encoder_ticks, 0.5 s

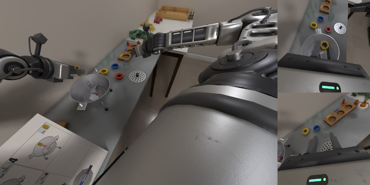R joints 49 90 -67 114 -148 34 65, 495 -442 190, 81 -10 -58, -12 -99 0, 40. L joints 91 16 -98 86 -93 35 6, 519 -119 228, 29 -68 -67, -92 -40 0, 22. Torso joints 468. Base. Head -46 52. Camera 92 -55 514, 43 -44 -79, -72 -70 0
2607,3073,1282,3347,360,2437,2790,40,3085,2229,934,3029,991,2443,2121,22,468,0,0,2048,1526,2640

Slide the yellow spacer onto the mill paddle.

2607,3073,1282,3347,360,2437,2790,40,3053,2212,918,3010,960,2415,2126,13,468,0,0,2048,1527,2640
